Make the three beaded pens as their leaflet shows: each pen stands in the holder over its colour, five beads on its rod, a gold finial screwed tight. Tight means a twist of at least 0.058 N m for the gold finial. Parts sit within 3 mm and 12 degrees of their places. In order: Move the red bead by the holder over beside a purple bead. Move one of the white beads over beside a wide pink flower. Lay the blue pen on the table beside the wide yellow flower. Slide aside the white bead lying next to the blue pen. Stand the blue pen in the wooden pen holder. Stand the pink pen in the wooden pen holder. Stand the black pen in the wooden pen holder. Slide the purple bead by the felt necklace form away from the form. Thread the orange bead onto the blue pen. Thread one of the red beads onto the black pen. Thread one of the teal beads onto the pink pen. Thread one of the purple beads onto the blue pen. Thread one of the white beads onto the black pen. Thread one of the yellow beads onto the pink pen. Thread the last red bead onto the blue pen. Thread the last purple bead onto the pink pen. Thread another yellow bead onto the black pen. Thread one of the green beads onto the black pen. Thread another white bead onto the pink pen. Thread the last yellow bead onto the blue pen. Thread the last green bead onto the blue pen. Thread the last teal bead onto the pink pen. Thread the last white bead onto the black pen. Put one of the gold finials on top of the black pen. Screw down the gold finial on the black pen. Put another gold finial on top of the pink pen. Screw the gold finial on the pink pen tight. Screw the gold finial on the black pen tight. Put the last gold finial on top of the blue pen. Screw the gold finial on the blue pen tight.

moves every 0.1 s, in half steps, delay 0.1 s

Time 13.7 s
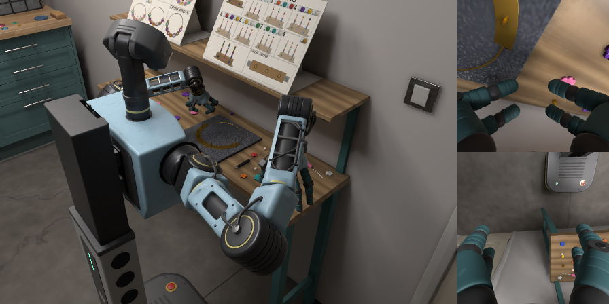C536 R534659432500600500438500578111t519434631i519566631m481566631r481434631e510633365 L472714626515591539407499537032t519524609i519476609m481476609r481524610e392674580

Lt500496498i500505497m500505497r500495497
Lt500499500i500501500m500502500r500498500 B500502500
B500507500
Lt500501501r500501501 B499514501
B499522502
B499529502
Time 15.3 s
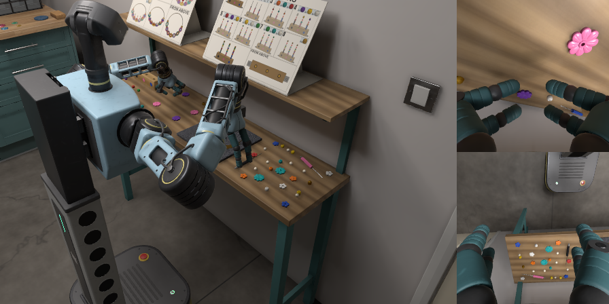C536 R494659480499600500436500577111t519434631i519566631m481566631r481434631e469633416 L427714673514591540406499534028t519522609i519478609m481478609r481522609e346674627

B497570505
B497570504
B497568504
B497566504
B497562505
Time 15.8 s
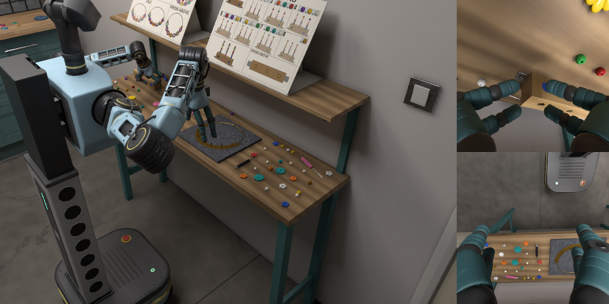C536 R472659507500600500435500576111t519434631i519566631m481566631r481434631e450633439 L402715698513591540405499533028t519522609i519478609m481478609r481522609e324674649

B497558504
B498553504
B498548503
B498541503
B498535502
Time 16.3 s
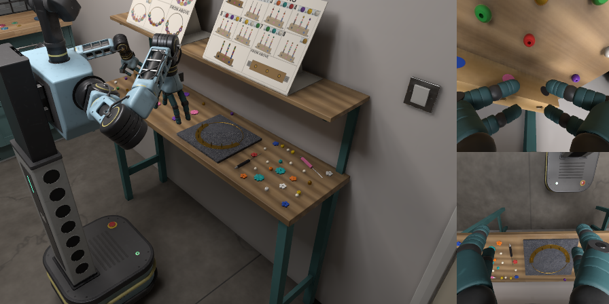C536 R449659532500600500433500575111t519434631i519566631m481566631r481434631e428633465 L376715723513591540405499531028t519522609i519478609m481478609r481522609e298674673

B499528502
B499521501
B500513501
B500506500
hold
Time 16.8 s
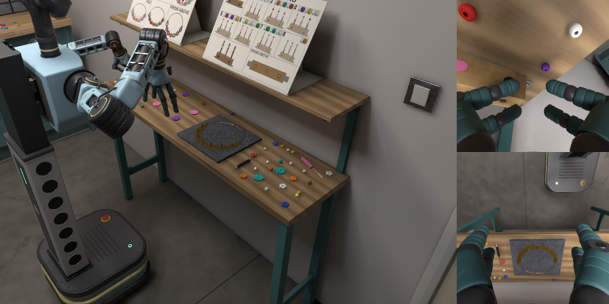C536 R441659541500600500433500574111t519434631i519566631m481566631r481434631e421633472 L367715731512591540405499531028t519522609i519478609m481478609r481522609e291674679

hold
hold
hold
hold
L509478511529500491500
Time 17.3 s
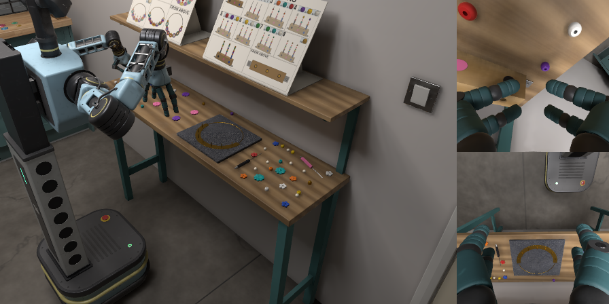C536 R441659541500600500433500574111t519434631i519566631m481566631r481434631e421633473 L367714731512591541405499531028t519522609i519478609m481478609r481522609e290674680

L522458520558500480500
L535444532573500475500
L546448537569502475500
L561464552548502483500
L570482565525502491500
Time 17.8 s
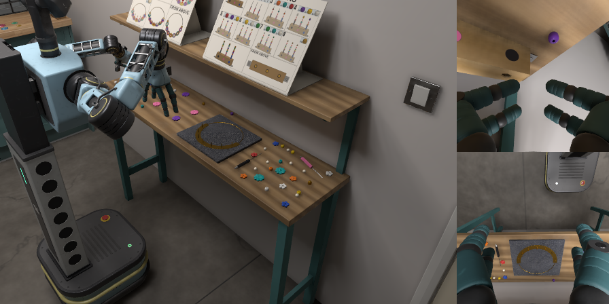C536 R441659541500600500433500574111t519434631i519566631m481566631r481434631e421633473 L372707736521571568405499530028t519522609i519478609m481478609r481522609e287674678

L569506569492500503500
L564526565463500512500
L553544552438500520500
L544550539425502523500
L530538519440502516500
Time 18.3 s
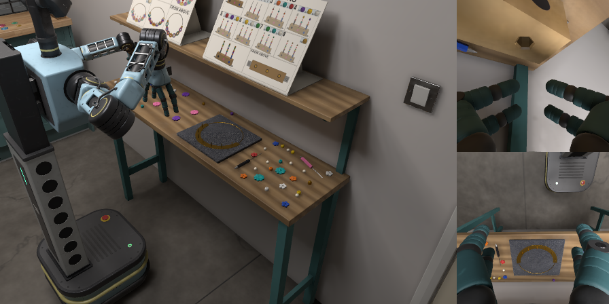C536 R441659541500600500433500574111t519434631i519566631m481566631r481434631e421633473 L385709750519576563404499530028t519522609i519478609m481478609r481522609e308678681

L518520504465502508500
hold
hold
hold
hold
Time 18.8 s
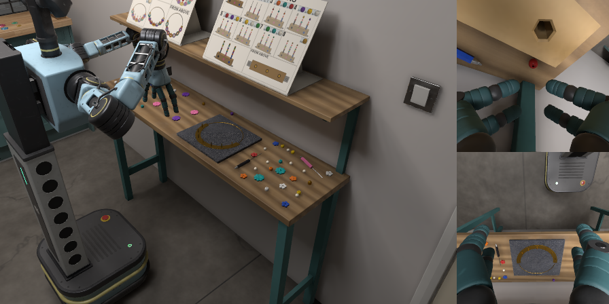C536 R441659541500600500433500574111t519434631i519566631m481566631r481434631e421633473 L389714752513591540405500530028t519522609i519478609m481478609r481522609e323673681

L502518504496506502500t500499500i500501500m500501500r500499500
L503536506492512503500
L505548509490516503500
L505548511492516503500i500501500
L503542508494512501500
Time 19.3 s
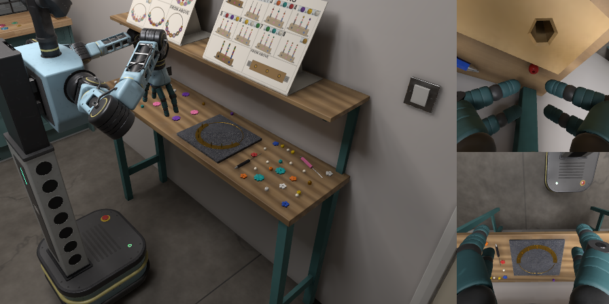C536 R441659541500600500433500574111t519434631i519566631m481566631r481434631e421633473 L390720753514593535407500536026t519521609i519479609m481479609r481521609e328672681

L501532506496508502500
L500524504
L500520502
hold
L498506500
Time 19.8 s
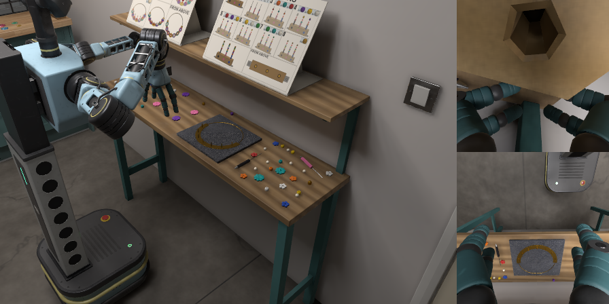C536 R441659541500600500433500574111t519434631i519566631m481566631r481434631e421633473 L391726755515594532409500541026t519521609i519479609m481479609r481521609e332671680

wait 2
L498502500
L498504500
L498506500502498500500
L496504500
Lt500495500i500505500m500505500r500495500
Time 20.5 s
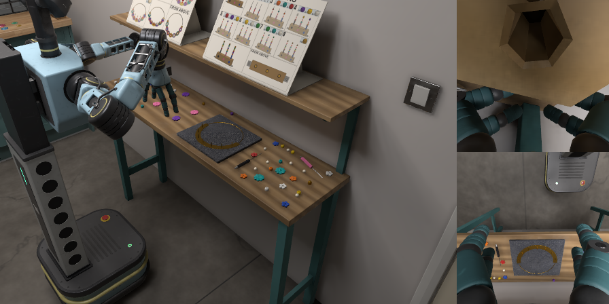C536 R441659540500600500433500574111t519434631i519566631m481566631r481434631e421633473 L391727755514593533409500540025t519521609i519479609m481479609r481521609e332671679

hold
Lt500495500m500505500r500495500
Lt500496501i500504501m500505500r500495500
Lt500496501i500504501m500505500r500495500
Lt500496501i500504501m500505500r500495500
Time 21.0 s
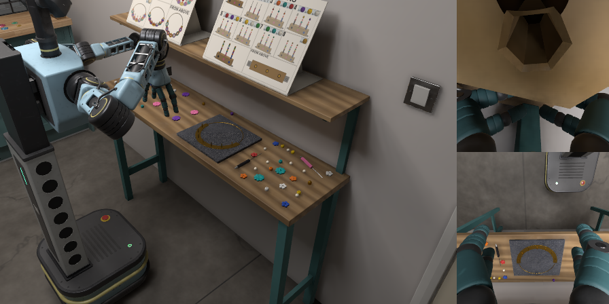C536 R441659541500600500433500574111t519434631i519566631m481566631r481434631e421633473 L390727755514593533408500540013t519514609i519485608m481485609r481515609e332671679

L500504500t500500501i500499500m500505500r500495500
Lt500501500i500499500m500505500r500495500
Lm500505500r500495500
Lm500505500r500495500
L498502500m500500499r500500499
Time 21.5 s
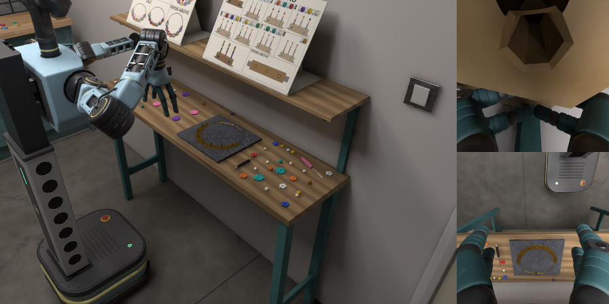C536 R441659541500600500433500574111t519434631i519566631m481566631r481434631e421633473 L390727755514593533408500540012t519513608i519486608m481492609r481508609e332671679

Lt500498500i500502499m500502498r500498498
Lt500497498i500505498m500504496r500496496
Lt500496498i500506497m500505496r500495496
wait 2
L496496500500500498500m500504497
L496488498
L496480498504500496500i500504498m500503498r500497498
L496474496507500495500t500499500i500502500m500502500r500499500
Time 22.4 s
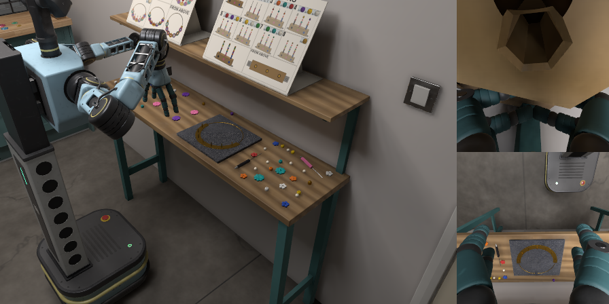C536 R441659541500600500433500574111t519434631i519566631m481566631r481434631e421633473 L390727755515593533408500540009t519512608i519487608m481494607r481506607e330672680

L497470494509500495500m500501500
L495470493509500495500
L496478496506500497500
Li500503498
L498494498
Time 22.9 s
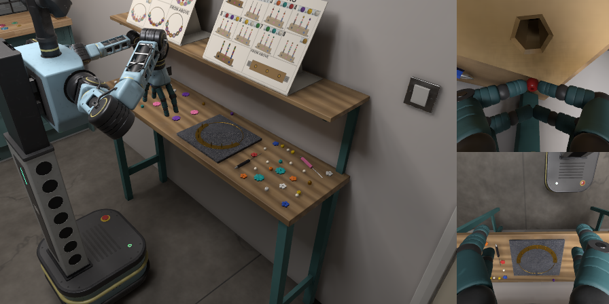C536 R441659541500600500433500574111t519434631i519566631m481566631r481434631e421633473 L390721754517591538408501540010t519512609i519486609m481494608r481507608e325673681

hold
hold
hold
L505476492515502493500
L510456483529502489500
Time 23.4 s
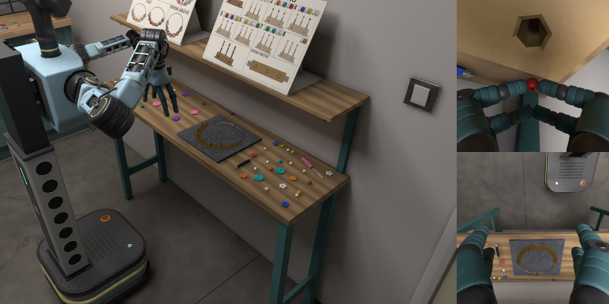C536 R441659541500600500433500574111t519434631i519566631m481566631r481434631e421633473 L390721754518591539408501540010t519512609i519487609m481494608r481507608e324674681

L505442468536504486500
L492444457529508487500t500498499i500503498m500503498r500498498
L468454440515514491500t500497499i500504498r500497498
L443466428502520498500t500497498i500505497m500504497
L422474416489524505500t500497498r500496498
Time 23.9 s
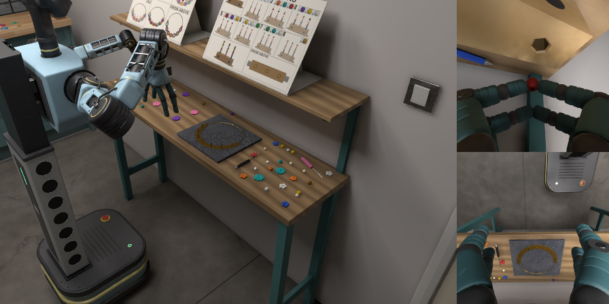C536 R441659541499600500433499574111t519434631i519566631m481566631r481434631e421633473 L387710745528580553411500546009t519512609i519487609m481494608r481507608e305677681

L411482408483528510500t500496498i500506496m500505497r500495497
L411488408478530514500
L421500411478532514500
L445524428478532516500r500495497
L469552449480530516500
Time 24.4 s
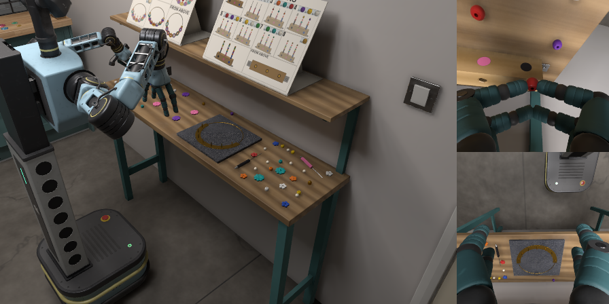C536 R441659541499600500433500574111t519434631i519566631m481566631r481434631e421633473 L372708729530587539421500561008t519511609i519487608m481494608r481506608e287671679

L491574471482528516500
L503584488485522513500
L504572496489516509500t500498499i500504498m500503498r500497498
L502554498
L500536500
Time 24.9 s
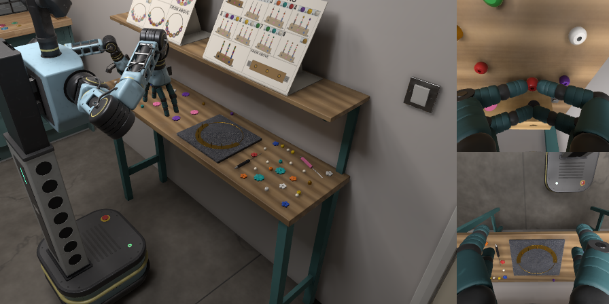C536 R441659541500600500433500574111t519434631i519566631m481566631r481434631e421633473 L371724724527593524433500574009t519512609i519487609m481494608r481506608e286673678

L498526498t500499499i500503498m500502499r500498499
L500516500
hold
L498502500t500498499
hold
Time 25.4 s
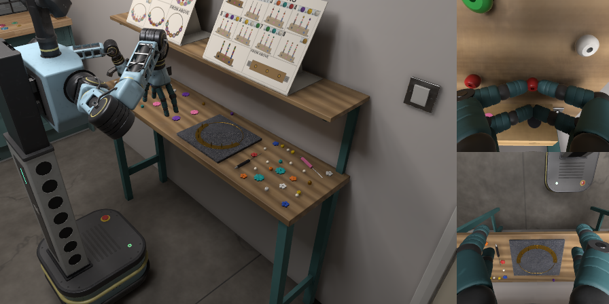C536 R441659541500600500433500574111t519434631i519566631m481566631r481434631e421633473 L371727724527593524433500574009t519512609i519487608m481494609r481506609e287675678

hold
hold
Lt500499499i500501499m500501499r500499499
Lt500501500i500501500m500500499r500500499
Lt500502500i500498500m500498500r500502500
L500498500t500504500i500496500m500496500r500504500
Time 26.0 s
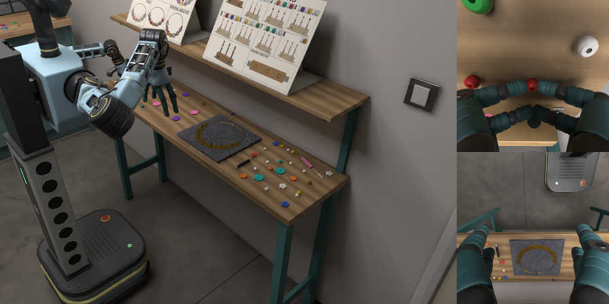C536 R441659541500600500433500574111t519434631i519566631m481566631r481434631e421633473 L371727724527593524433500574011t519513609i519486609m481493609r481507609e287675678

L500486498t500511500i500489500m500486500r500514500
L502472496500500500500t500503500i500497500m500494500r500506500
L510462483t500506500i500494500m500489500r500510500
L524464466500502500500t500502500i500499500r500506500
L542470442500504500500
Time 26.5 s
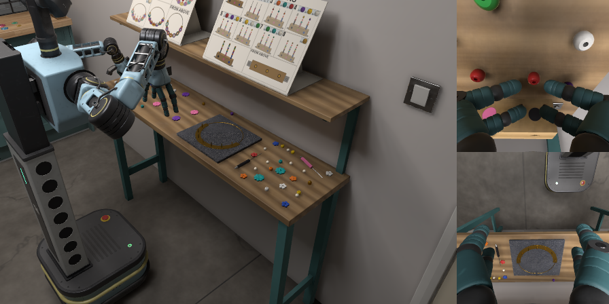C536 R441659541500600500433500574111t519434631i519566631m481566631r481434631e421633473 L371724723527593524433500574024t519520609i519480609m481484609r481516609e287674678

L560476422502506498500
L572480405502506498500
L579484397502506498500
L583484394500508498500
L587484394500508496500
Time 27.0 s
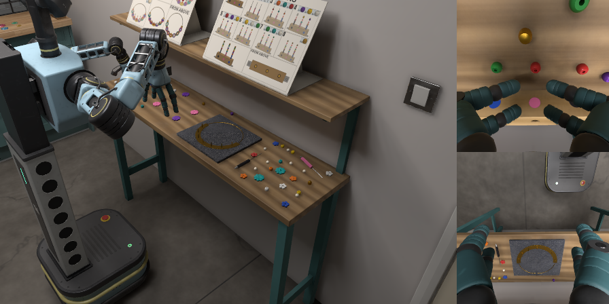C536 R441659541500600500433500574111t519434631i519566631m481566631r481434631e421633473 L383719708528593524435499576028t519522609i519478609m481478609r481522609e294678679

L589484395502508496500
L589486397502508496500
L590486407502508496500
L592486425500508496500
L594488461500508496500
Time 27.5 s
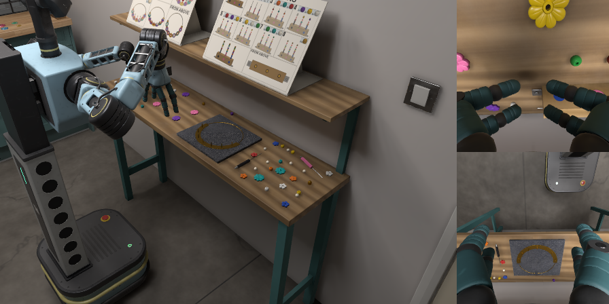C536 R441659541500600500433500574111t519434631i519566631m481566631r481434631e421633473 L402716687531592524440499580028t519522609i519478609m481478609r481522609e311685677

L595492500500508498500
L597494538502508496500
L598496566502508496500
L598496584502508496500
L592498586502506496500
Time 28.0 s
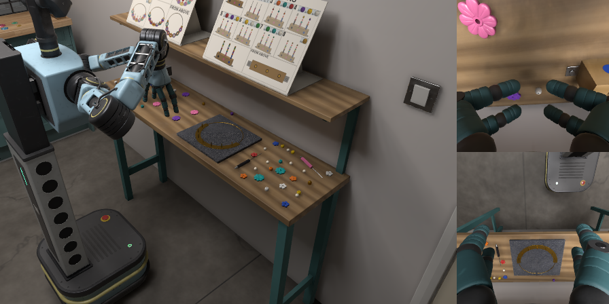C536 R441659541500600500433500574111t519434631i519566631m481566631r481434631e421633473 L422715686533592523444500583028t519522609i519478609m481478609r481522609e330683674

L564498563502504496500
L533498535
hold
hold
hold
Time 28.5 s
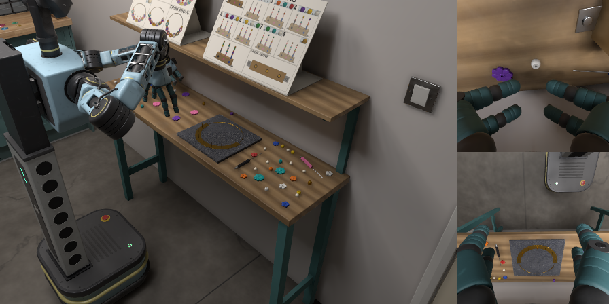C536 R442660541500600500433500574111t519434631i519566631m481566631r481434631e421633473 L435715698535591522447500585028t519522609i519478609m481478609r481522609e341677672

hold
hold
hold
L498498502
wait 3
L500518502500500498500
L501536506
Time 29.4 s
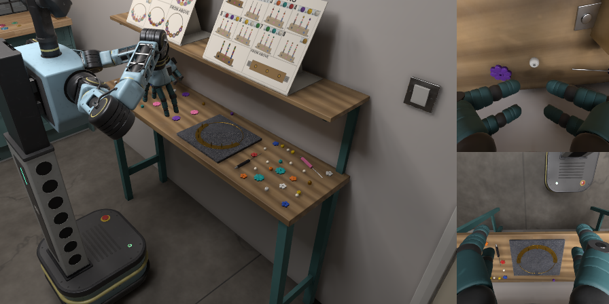C536 R441659541500600500433500574111t519434631i519566631m481566631r481434631e421633473 L435715698535591523447500585028t519522609i519478609m481478609r481522609e341677672

L501546506
L501546506
L501540506500500498500
L502532504
L502524504
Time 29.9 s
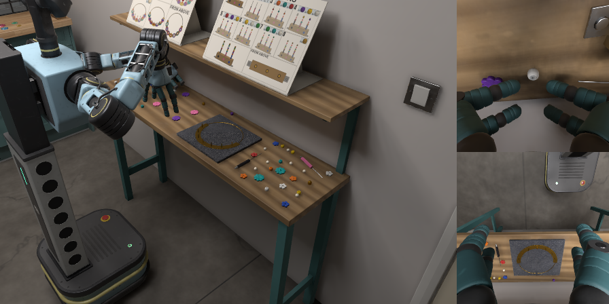C536 R441659541500600500433500574111t519434631i519566631m481566631r481434631e421633473 L436723700536591522447500585028t519522609i519478609m481478609r481522609e342680670

L502520502
hold
hold
L498502500
hold
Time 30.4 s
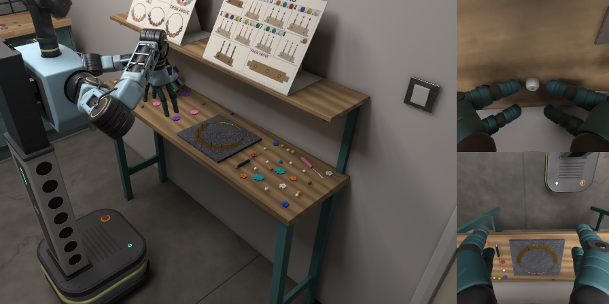C536 R441659541500600500433500574111t519434631i519566631m481566631r481434631e421633473 L437727700536590523447500585028t519522609i519478609m481478609r481522609e342680669

hold
Lt500500501i500499501
L498502500
L500504500500500500500
hold
Lt500495501i500504501m500505500r500495500
Lt500495500i500505500
L498504500t500495500m500505500r500495500
L496504500500500500500t500495500i500505500m500505500r500495500
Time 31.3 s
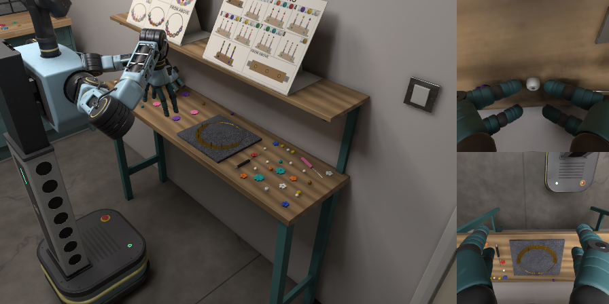C536 R441659540500600500433500574111t519434631i519566631m481566631r481434631e421633473 L437727700536591522447500585022t519519609i519481609m481481609r481519609e343680669

Lt500495500i500505500m500505500r500495500
Lt500496501m500505500r500495500
L498502502t500496501i500504501m500505500r500495500
Lt500501501i500499501m500505500r500495500
Lm500505500r500495500
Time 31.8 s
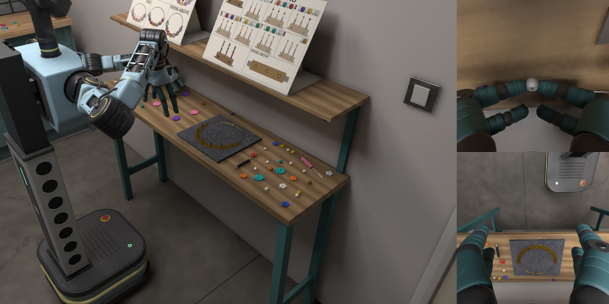C536 R441659540500600500433500574111t519434631i519566631m481566631r481434631e421633473 L437727700536591522447500585010t519512609i519486609m481488609r481511609e343680669

Lm500505500r500495500
L498504502m500505500r500495500
Lt500499500i500501500m500501499r500499499
Lt500497499i500504498m500502497r500498497
Lt500496498i500506497m500504495r500496495
Li500506497m500505496
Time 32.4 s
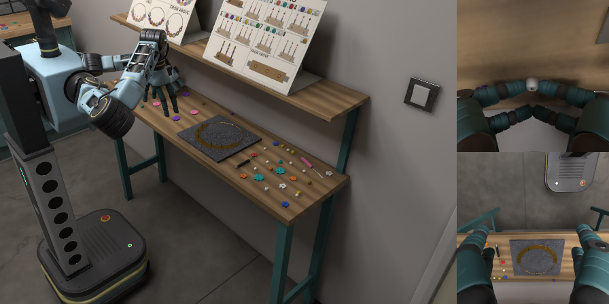C536 R441659541500600500433500574111t519434631i519566631m481566631r481434631e421633473 L437727700536591522447500585009t519512608i519487608m481494607r481506607e343680669

Li500506497r500496497
hold
L498500500
L496494500
L496486500
L494478499i500504498m500503498r500497498
L494472497t500498499i500502499m500501499r500499499
L492470497t500499500m500501500r500499500
L494474497i500502499
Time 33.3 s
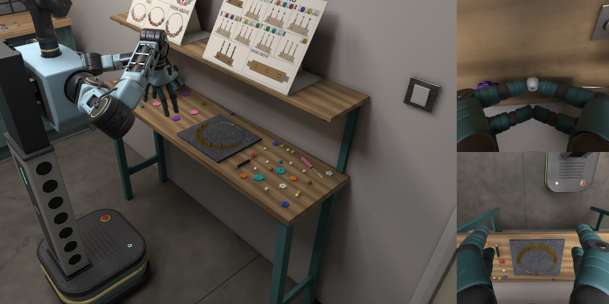C536 R441659541499600500433500574111t519434631i519566631m481566631r481434631e421633473 L436724700536591523447500585009t519512608i519487608m481494608r481506607e342680670

hold
Lt500498499
L498496500
hold
hold
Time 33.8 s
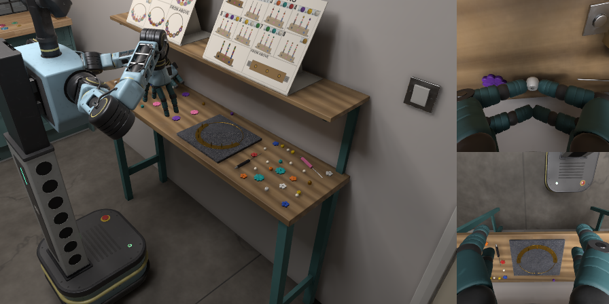C536 R441659541499600500433500574111t519434631i519566631m481566631r481434631e421633473 L436721699536591522447500585010t519512609i519487609m481493608r481507608e342679671

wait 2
L481476492500494500500
L463458484500490500500
L437454471500486500500
L418468459500486500500
L400486452500486500500t500497498i500504498m500503498r500497498
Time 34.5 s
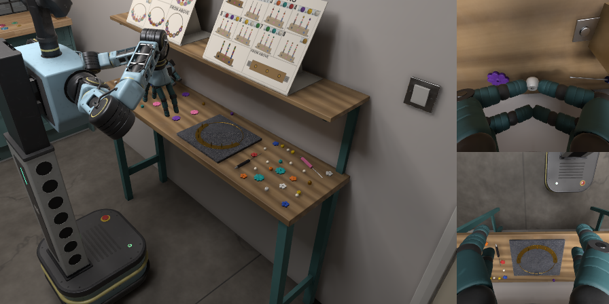C536 R441659541499600500433499574111t519434631i519566631m481566631r481434631e421633473 L430715696535590525442500582010t519512609i519487609m481493608r481507608e334681674

L397498449498486500500
L404516454498486502500i500505497m500504497r500496497
L421532462498488502500t500497498i500506497
L447546472498490502500m500504497r500496497
L468550483498492502500t500496498m500505497r500495497
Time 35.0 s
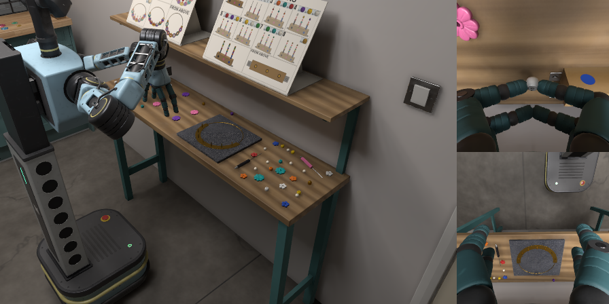C536 R441659541499600500433499574111t519434631i519566631m481566631r481434631e421633473 L413716688533590528435500576009t519512608i519487608m481494608r481506608e320685675

L483544492i500505497m500504498r500496498
L490536497t500498499i500503498m500502499r500498499
L494528497m500501499r500499499
L498522500i500503499r500499499
L498514500
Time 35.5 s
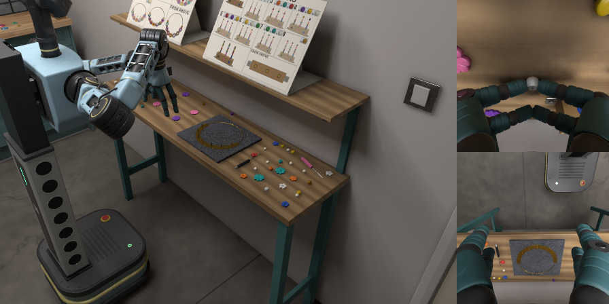C536 R441659541499600500433500574111t519434631i519566631m481566631r481434631e421633473 L409725686531591528433500574009t519512609i519487609m481493608r481506608e316688674

hold
hold
Li500503498m500502499r500498499
Li500504497m500503498r500497498
Li500505497
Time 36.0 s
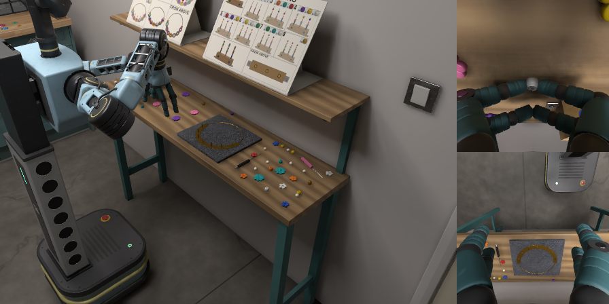C536 R441659541500600500433500574111t519434631i519566631m481566631r481434631e421633473 L409727686531591528433500574009t519512609i519487609m481493608r481506608e316689673

Lt500497498m500504497r500496497
Li500506497
Lt500498499i500503499m500502499r500498499
L498500500502500500500t500500501i500499500m500500501r500500501
Lt500502500i500498500m500497500r500503500
Lt500505500i500496500m500495500r500505500
L498492500t500511500i500490500m500486500r500514500
L498478500t500513500i500487500m500486500r500514500
L500462502504508500500t500509500m500489500r500511500
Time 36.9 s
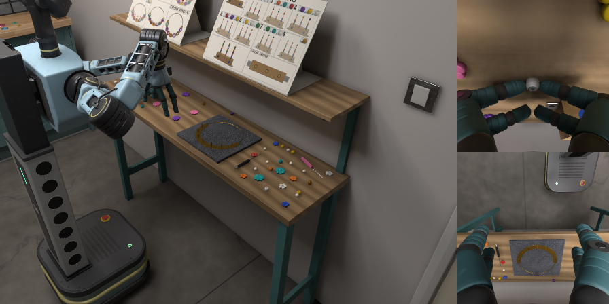C536 R441659541500600500433500574111t519434631i519566631m481566631r481434631e421633473 L409726686531591529433500574023t519520609i519481609m481485609r481514609e316688674

L502452504508518503500t500502500i500498500r500506500
L505446509516536506500t500499500
L509444513525554511500
L508442517533568513500t500499500i500501500
L510442517537578516500
